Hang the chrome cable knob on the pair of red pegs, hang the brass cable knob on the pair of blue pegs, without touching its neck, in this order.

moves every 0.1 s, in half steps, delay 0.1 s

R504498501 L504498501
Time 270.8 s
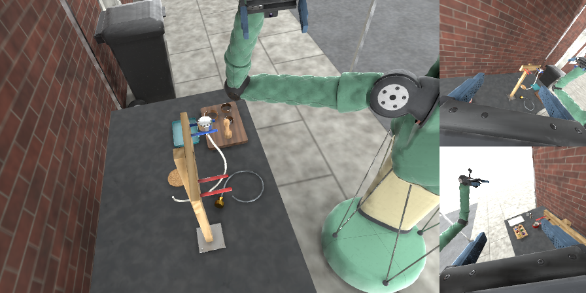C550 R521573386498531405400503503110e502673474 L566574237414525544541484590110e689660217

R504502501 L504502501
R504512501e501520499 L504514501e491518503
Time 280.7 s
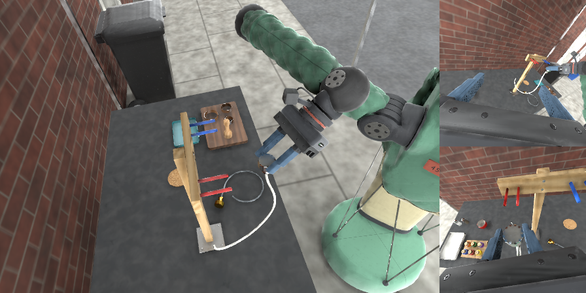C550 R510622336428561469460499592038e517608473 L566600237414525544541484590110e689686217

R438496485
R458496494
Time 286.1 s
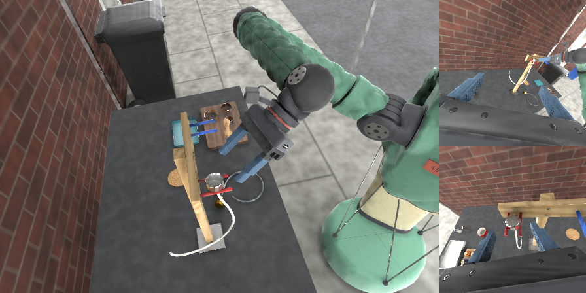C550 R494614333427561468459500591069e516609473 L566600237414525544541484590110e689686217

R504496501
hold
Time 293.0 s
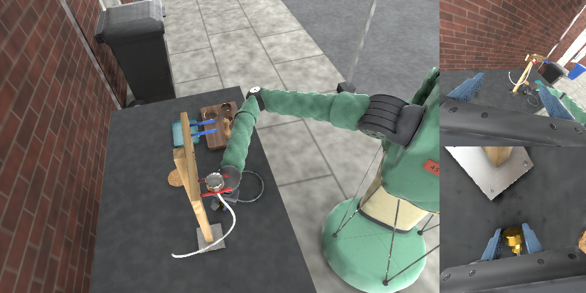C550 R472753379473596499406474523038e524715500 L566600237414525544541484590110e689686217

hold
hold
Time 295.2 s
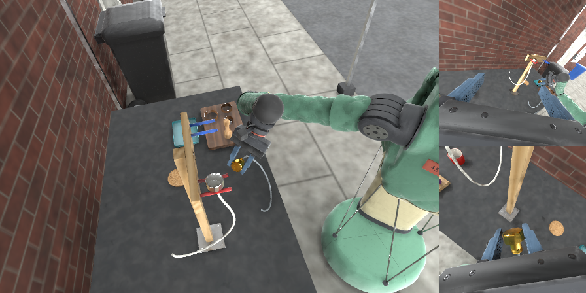C550 R494674374450578462420475554038e516712491 L566600237414525544541484590110e689686217

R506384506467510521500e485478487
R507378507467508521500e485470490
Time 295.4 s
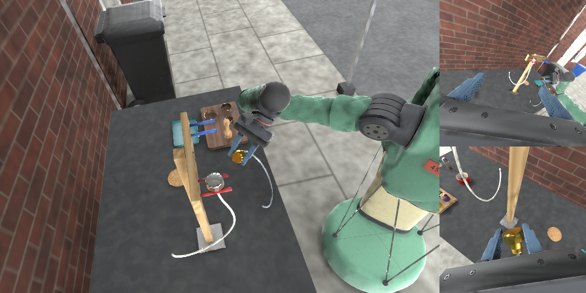C550 R495663374443569455424476560038e515711490 L566600237414525544541484590110e689686217

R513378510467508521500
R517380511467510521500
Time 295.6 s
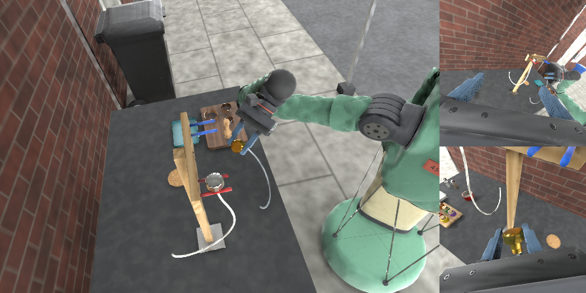C550 R495650375437559450427478565038e513708489 L566600237414525544541484590110e689686217

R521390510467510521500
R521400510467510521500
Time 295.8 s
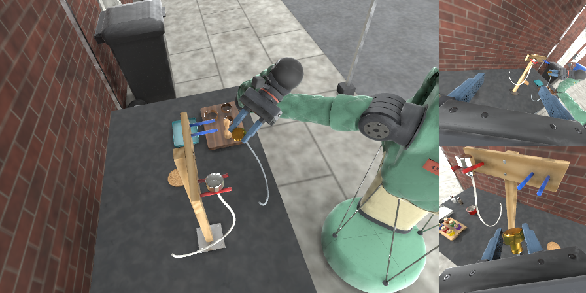C550 R497638376431548446431480570038e511705488 L566600237414525544541484590110e689686217

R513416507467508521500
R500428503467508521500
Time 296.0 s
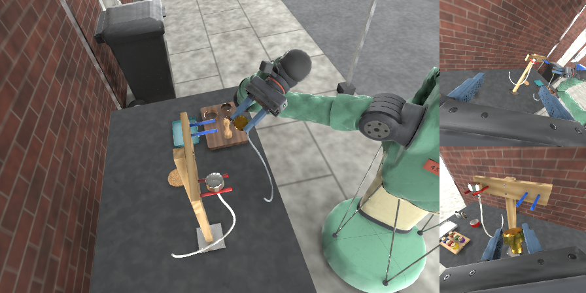C550 R499629377426536443435484574038e510702487 L566600237414525544541484590110e689686217

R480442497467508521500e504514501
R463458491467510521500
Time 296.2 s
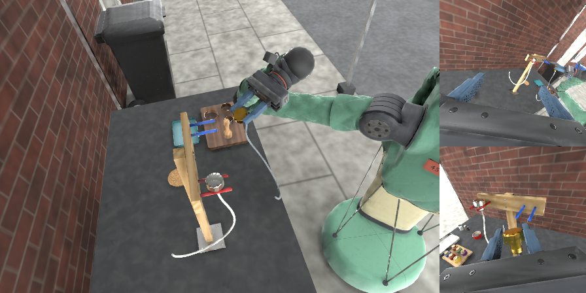C550 R498622377422523442439488578038e509702486 L566600237414525544541484590110e689686217

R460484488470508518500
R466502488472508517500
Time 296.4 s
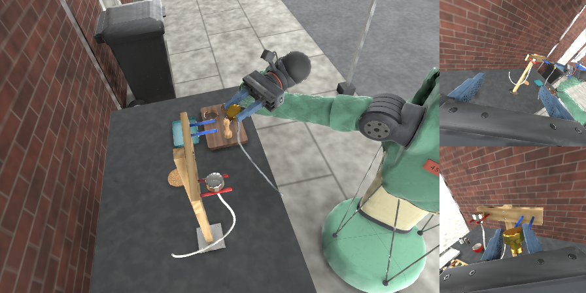C550 R493618376419511443442493581038e510704486 L566600237414525544541484590110e689686217

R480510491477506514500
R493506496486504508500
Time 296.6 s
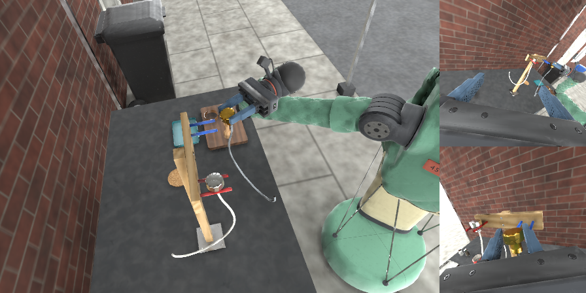C550 R489620375417501444444498583038e512710486 L566600237414525544541484590110e689686217

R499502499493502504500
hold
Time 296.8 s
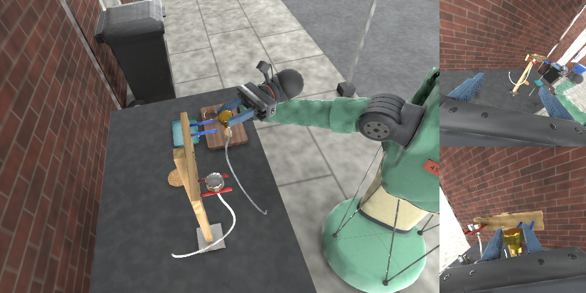C550 R489620374416497445445500584038e513715485 L566600237414525544541484590110e689686217

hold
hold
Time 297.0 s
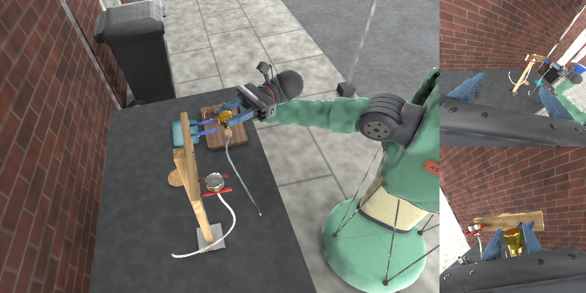C550 R489620374416496446446500584038e513715485 L566600237414525544541484590110e689686217

hold
hold
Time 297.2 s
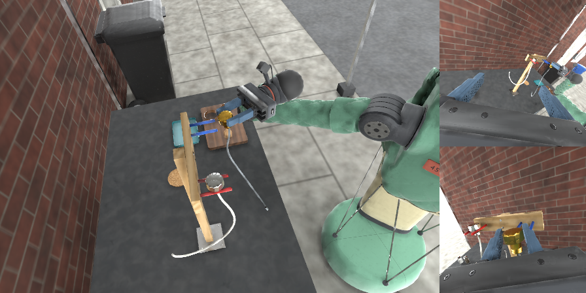C550 R489621374416496446445500584038e513716485 L566600237414525544541484590110e689686217

hold
hold
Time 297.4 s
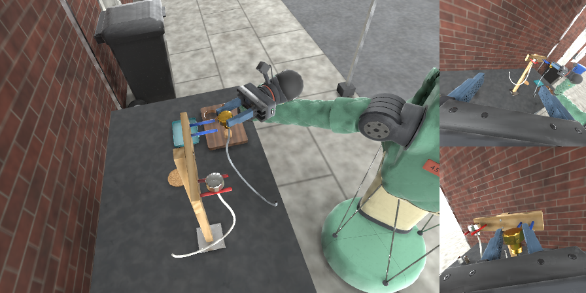C550 R488621374416496446445500584038e513716485 L566600237414525544541484590110e689686217

hold
hold
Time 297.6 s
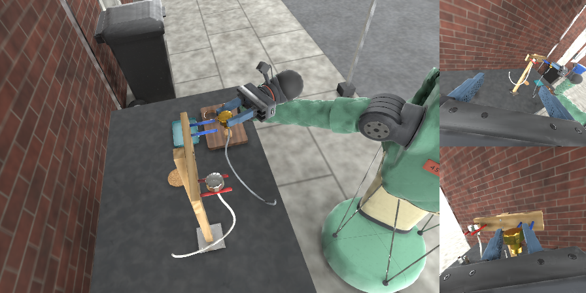C550 R489621374416497446445500584038e513716485 L566600237414525544541484590110e689686217

hold
hold
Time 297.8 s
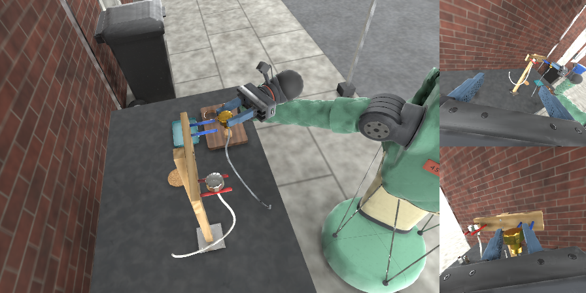C550 R489621374416497446446500584038e513716485 L566600237414525544541484590110e689686217

hold
hold
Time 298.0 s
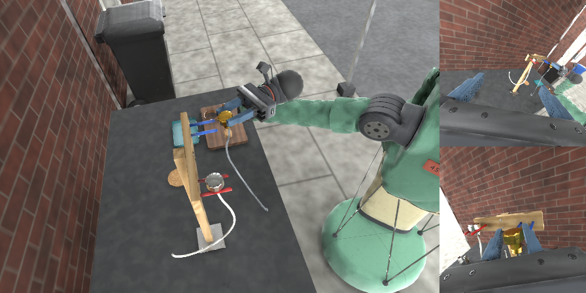C550 R489621374416497446446500584038e513716485 L566600237414525544541484590110e689686217

hold
hold
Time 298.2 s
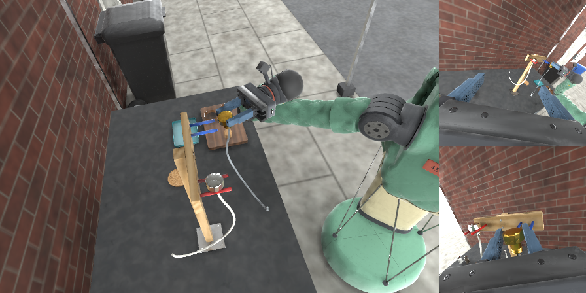C550 R489621374416497446446500584038e513716485 L566600237414525544541484590110e689686217

hold
hold
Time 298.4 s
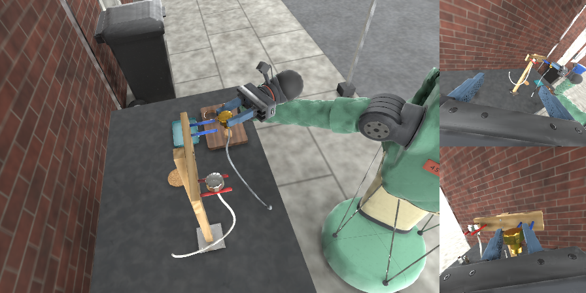C550 R489621374416497446446500584038e513716485 L566600237414525544541484590110e689686217

hold
hold
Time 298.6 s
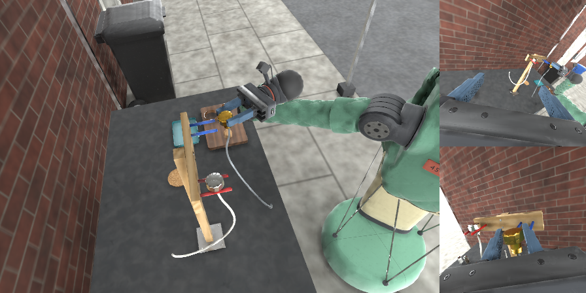C550 R489621374416497446446500584038e513716485 L566600237414525544541484590110e689686217

hold
hold
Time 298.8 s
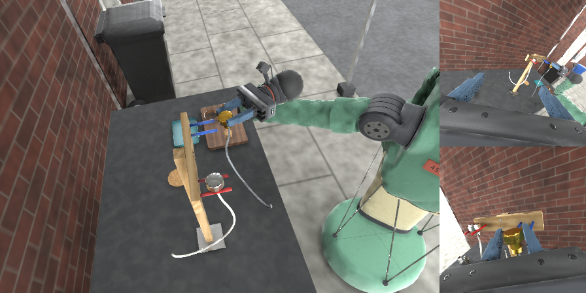C550 R489621374416497446446500584038e513716485 L566600237414525544541484590110e689686217

hold
hold
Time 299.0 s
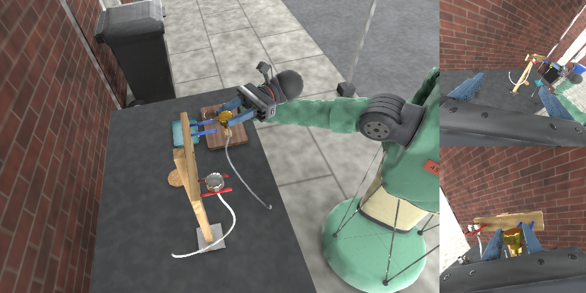C550 R489621374416497446446500584038e513716485 L566600237414525544541484590110e689686217

hold
hold
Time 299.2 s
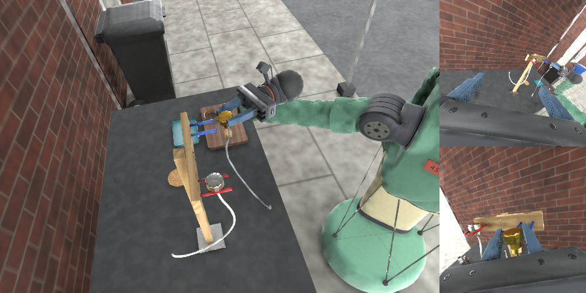C550 R489621374416497446446500584038e513716485 L566600237414525544541484590110e689686217

R492494500497500506500
R477494497494500508500
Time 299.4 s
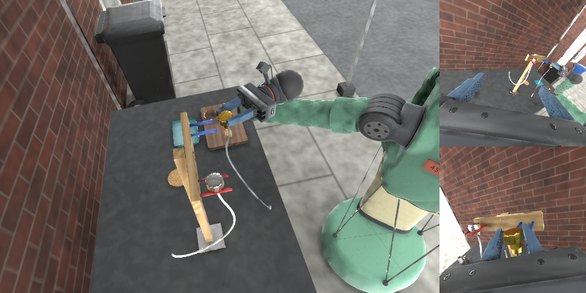C550 R488620374416496446446500584038e513716485 L566600237414525544541484590110e689686217

R463494494
R455494491497500503500
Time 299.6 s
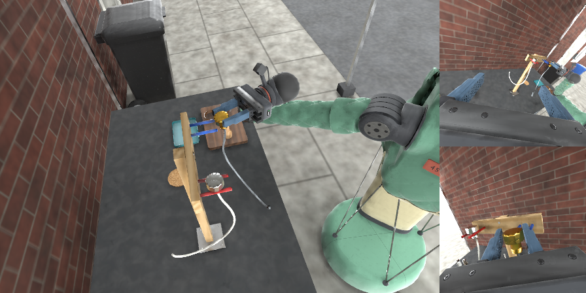C550 R485620374416493446446500584038e514718484 L566600237414525544541484590110e689686217

R455496491
R460498494
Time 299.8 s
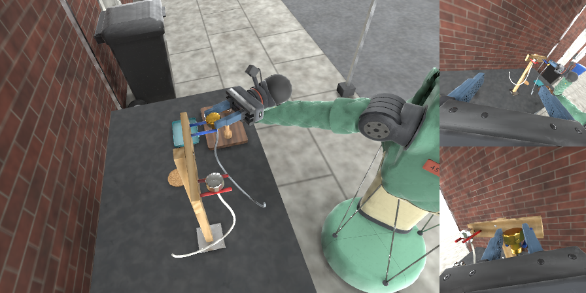C550 R479620373416492446446500584038e514719484 L566600237414525544541484590110e689686217

R476504496e504506507
R493508499
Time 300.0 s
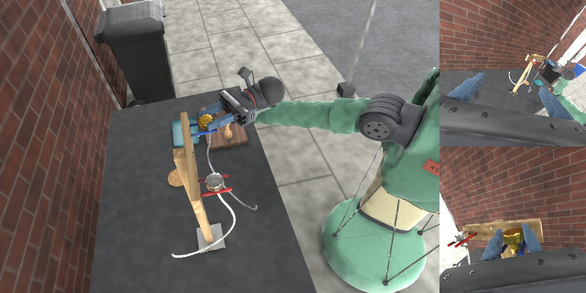C550 R475621372416492446446500584038e514719484 L566600237414525544541484590110e689686217

R501504501499500501500
hold
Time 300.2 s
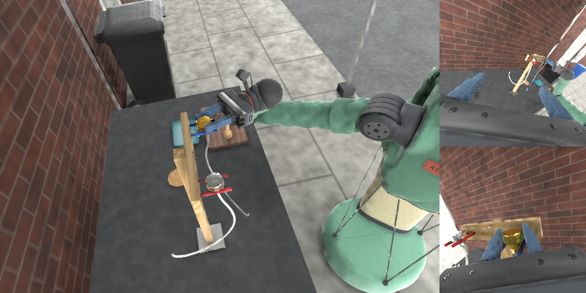C550 R474622372416491446446500584038e515720485 L566600237414525544541484590110e689686217

hold
R504500501
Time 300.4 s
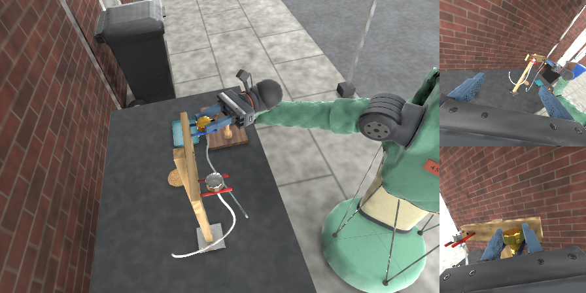C550 R474622372417490446445501584038e515721484 L566600237414525544541484590110e689686217

hold
R504496501500500500500
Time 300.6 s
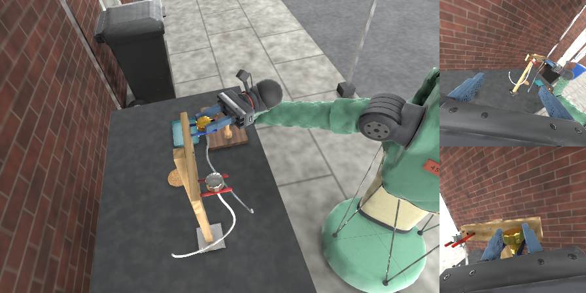C550 R475622372417490446446501584038e515721484 L566600237414525544541484590110e689686217

hold
hold
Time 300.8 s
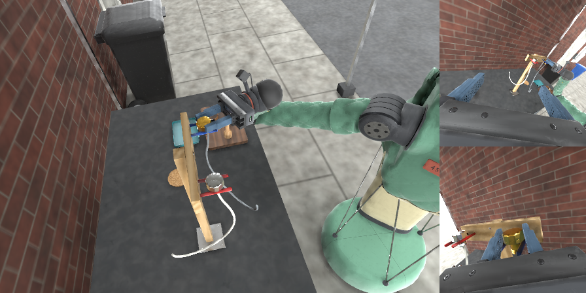C550 R474622372417490446445501584038e515721484 L566600237414525544541484590110e689686217

hold
hold
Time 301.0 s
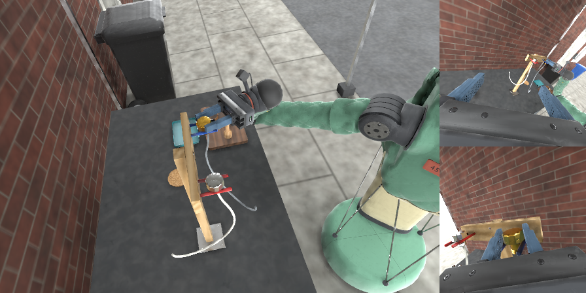C550 R474622372417490446445501584038e515721484 L566600237414525544541484590110e689686217

hold
hold
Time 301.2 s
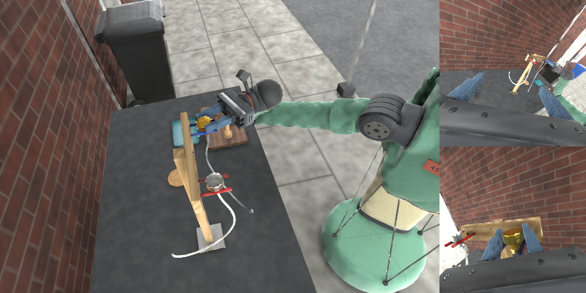C550 R474622372417490446446501584038e515721484 L566600237414525544541484590110e689686217

hold
hold
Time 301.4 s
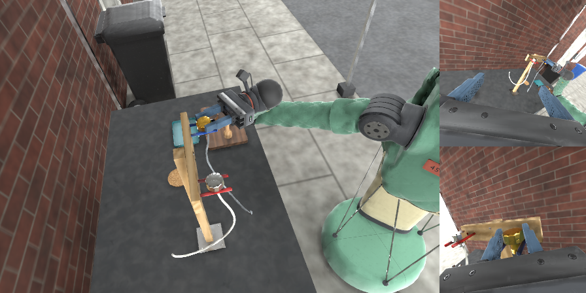C550 R474622372417490446446501584038e515721484 L566600237414525544541484590110e689686217

R504496501500500500527
hold
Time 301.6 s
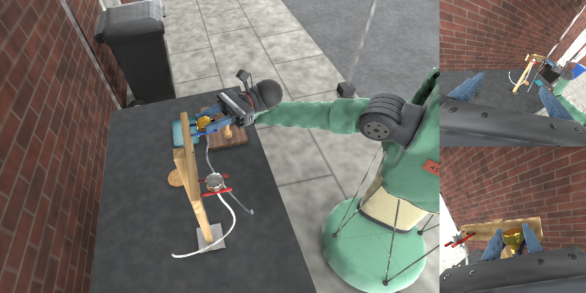C550 R474622372417490446446501584038e515721484 L566600237414525544541484590110e689686217

hold
hold
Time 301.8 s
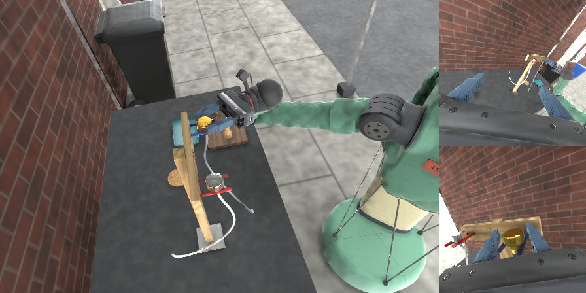C550 R475622372416490446446501584063e515721484 L566600237414525544541484590110e689686217

hold
hold
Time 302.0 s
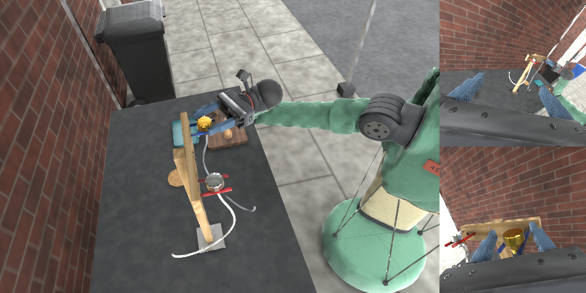C550 R475622372416490446446501584065e515721484 L566600237414525544541484590110e689686217

R507494504503500497500
R514490509507500493500
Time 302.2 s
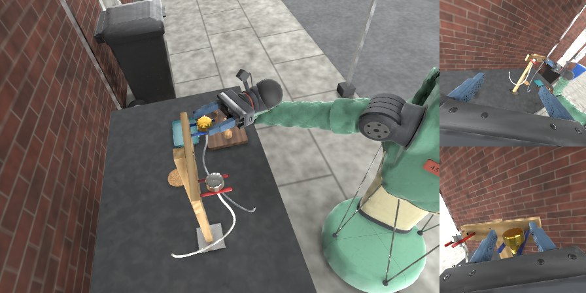C550 R475622372416491446446501584065e515721484 L566600237414525544541484590110e689686217

R527482516511500486504
R539470523516500476500
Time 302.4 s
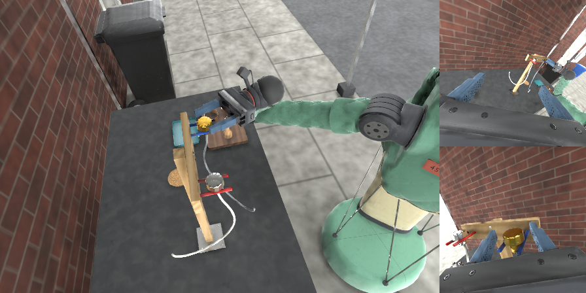C550 R476621373416495446446500584065e514719485 L566600237414525544541484590110e689686217

R544462527520500472500
R539464523520500469500
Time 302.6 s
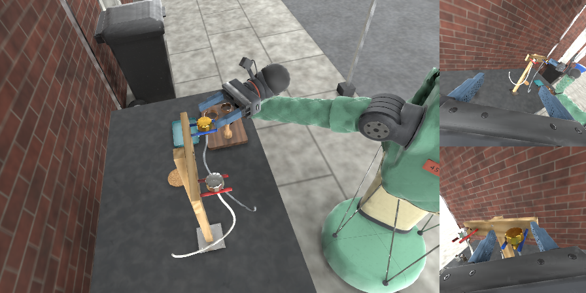C550 R480618376416506446445500584069e512712485 L566600237414525544541484590110e689686217

R534466520520500469500
R535462521520500469500
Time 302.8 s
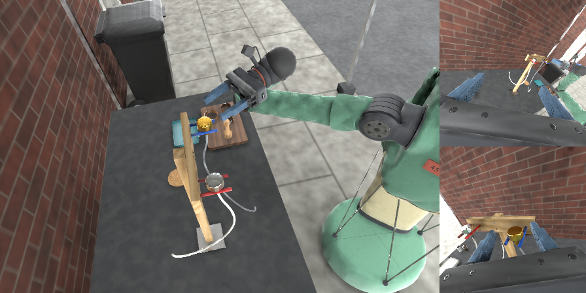C550 R484614378418519446445500584069e509701486 L566600237414525544541484590110e689686217

R535460524520500469500
R535462521520500472500
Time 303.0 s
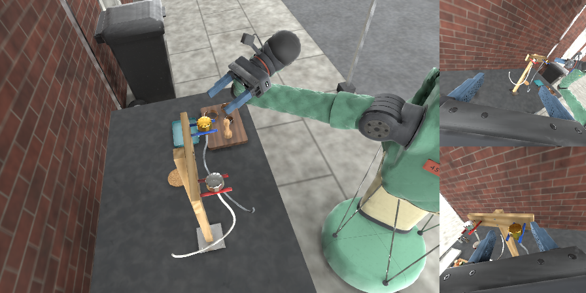C550 R487611380421532448445500584069e507690487 L566600237414525544541484590110e689686217

R528468517517500477500
R523476511511500483500
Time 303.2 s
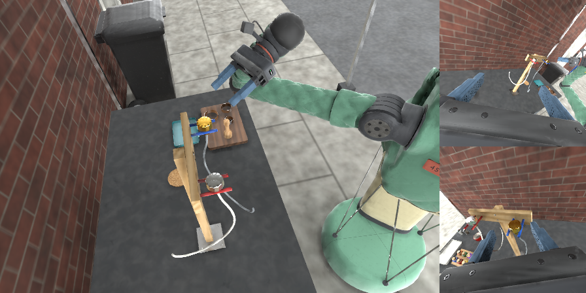C550 R490607382425543451445500584069e507679488 L566600237414525544541484590110e689686217

R514486509507500490500
R507492504
